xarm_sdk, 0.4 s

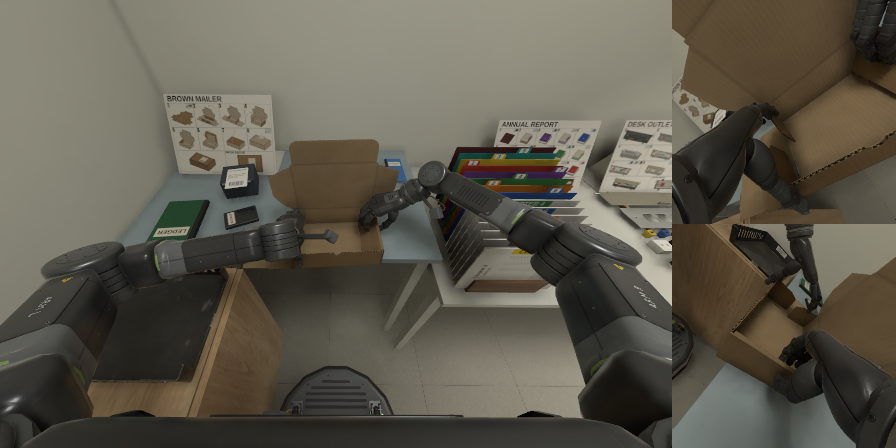R 517 -123 56, 3 14 -99, -4 99 13, 24, tips 16 34 122, 21 71 125, 4 74 125, -13 77 121, -27 79 110. L 463 102 60, 15 1 -99, -99 -5 -15, 96, tips 15 28 114, 21 -120 115, 4 -124 115, -13 -122 112, -28 -118 92. Base. Head 0 49. Camera 69 0 586, 66 0 -75, 0 -100 0
right.set_servo_cartesian([516.6, -122.6, 56.1, 172.3, 1.8, -178.1])
right.set_gripper_position(212)
right.move_thumb(15.8, 33.8, 122.0)
right.move_index(21.0, 71.2, 124.8)
right.move_middle(4.0, 74.3, 124.5)
right.move_ring(-12.8, 77.0, 121.4)
right.move_little(-27.4, 78.5, 110.1)
left.set_servo_cartesian([463.4, 102.0, 60.4, -171.6, 0.0, -87.1])
left.set_gripper_position(850)
left.move_thumb(15.3, 27.5, 114.1)
left.move_index(21.4, -120.1, 114.9)
left.move_middle(4.0, -124.2, 114.8)
left.move_ring(-12.6, -121.5, 112.2)
left.move_little(-28.4, -117.6, 91.7)
base.move(0.0, 0.0, 0.0)
head.move(0.1, 48.7)

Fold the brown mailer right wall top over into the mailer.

right.set_servo_cartesian([518.0, -132.7, 41.8, 178.6, 0.6, -179.1])
right.set_gripper_position(194)
right.move_thumb(15.1, 32.9, 122.7)
right.move_index(21.0, 66.8, 125.1)
right.move_middle(4.0, 71.3, 124.5)
right.move_ring(-12.8, 69.8, 121.6)
right.move_little(-27.3, 69.8, 108.9)
left.set_servo_cartesian([462.3, 102.6, 53.3, -173.5, 0.1, -87.2])
left.set_gripper_position(845)
left.move_thumb(15.5, 26.6, 114.1)
left.move_index(21.3, -120.9, 114.9)
left.move_middle(5.2, -108.7, 120.0)
left.move_ring(-12.5, -121.6, 112.2)
left.move_little(-28.5, -118.0, 92.1)
base.move(0.0, 0.1, 0.0)
